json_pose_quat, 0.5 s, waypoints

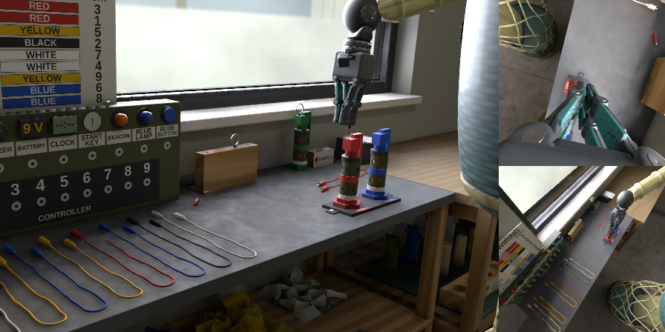R 543 -390 226, 3 12 -99, 98 -20 0, 2. Base. Camera 5 784 423, 54 -80 -24, -82 -57 5
{"arm": {"position": [0.543, -0.390, 0.226], "rotation": [0.037, -0.772, -0.633, -0.048], "gripper": 0.002}, "base": [0.000, 0.000, 0.000]}

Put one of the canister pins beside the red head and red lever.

{"arm": {"position": [0.542, -0.392, 0.225], "rotation": [0.031, -0.772, -0.633, -0.042], "gripper": 0.000}, "base": [0.001, 0.000, 0.000]}
